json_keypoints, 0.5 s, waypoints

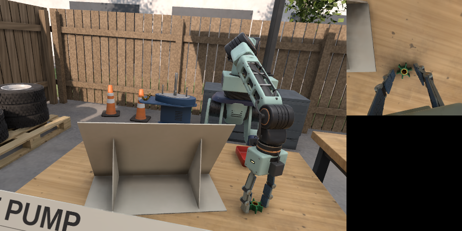R 686 7 24, 0 0 -100, -53 85 0, 64. Base. Camera 1276 -177 479, -93 -14 -33, -17 98 7
{"arm": {"points": [686.7, 6.8, 143.7, 708.7, -28.4, 23.6, 664.2, 42.8, 23.9]}, "base": [0.0, 0.0, 0.000]}

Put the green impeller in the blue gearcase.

{"arm": {"points": [686.6, 6.7, 143.6, 702.3, -18.4, 23.5, 670.5, 32.6, 23.7]}, "base": [0.2, -0.1, 0.000]}
